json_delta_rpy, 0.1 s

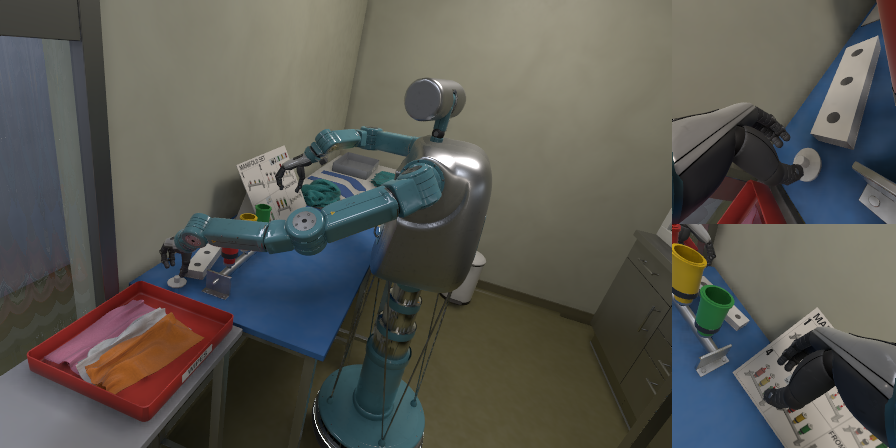R 516 -64 214, 3 1 -100, 95 30 3, 42, tips 16 18 125, 21 75 126, 4 75 126. L 646 399 58, 10 -4 -99, -94 33 -10, 41, tips 15 -19 124, 21 -75 125, 4 -75 125. Base. Camera 3 1214 724, 22 -88 -41, -93 -31 17

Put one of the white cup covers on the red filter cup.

{"right": {"position": {"x": -0.9, "y": -16.4, "z": -4.6}, "rotation": {"roll": -0.1, "pitch": 0.1, "yaw": -0.6}}, "left": {"position": {"x": 0.1, "y": 0.1, "z": -2.0}}}
